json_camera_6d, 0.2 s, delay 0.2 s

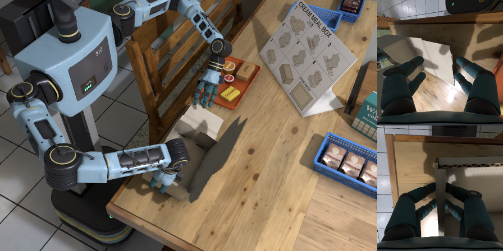R -93 189 1258, -26 50 83, 45 -70 56, 3, tips 19 -10 128, 19 9 128, -19 9 128, -19 -10 128. L 57 -89 1486, -30 93 19, 32 -9 94, 60, tips 18 38 131, 19 -38 131, -19 -38 131, -19 38 131. Base. Camera 1139, 1 -65 -76
{"right": {"position": [-0.093, 0.189, 1.258], "rotation": [-0.855, -0.517, 0.041, 0.447, -0.696, 0.562], "gripper": 0.003, "thumb": [0.019, -0.010, 0.128], "index": [0.019, 0.009, 0.128], "middle": [-0.019, 0.009, 0.128], "ring": [-0.019, -0.010, 0.128]}, "left": {"position": [0.057, -0.089, 1.486], "rotation": [-0.895, -0.349, 0.277, 0.325, -0.085, 0.942], "gripper": 0.060, "thumb": [0.018, 0.038, 0.131], "index": [0.019, -0.038, 0.131], "middle": [-0.019, -0.038, 0.131], "ring": [-0.019, 0.038, 0.131]}, "base": [0.000, 0.000, 0.000]}

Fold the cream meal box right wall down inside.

{"right": {"position": [-0.090, 0.188, 1.256], "rotation": [-0.846, -0.533, 0.014, 0.448, -0.697, 0.561], "gripper": 0.000, "thumb": [0.019, 0.004, 0.121], "index": [0.019, -0.015, 0.114], "middle": [-0.019, -0.016, 0.113], "ring": [-0.019, 0.016, 0.113]}, "left": {"position": [0.060, -0.075, 1.504], "rotation": [-0.896, -0.347, 0.276, 0.310, -0.045, 0.950], "gripper": 0.060, "thumb": [0.018, 0.037, 0.131], "index": [0.019, -0.038, 0.131], "middle": [-0.019, -0.037, 0.131], "ring": [-0.019, 0.038, 0.131]}, "base": [0.000, 0.000, 0.000]}
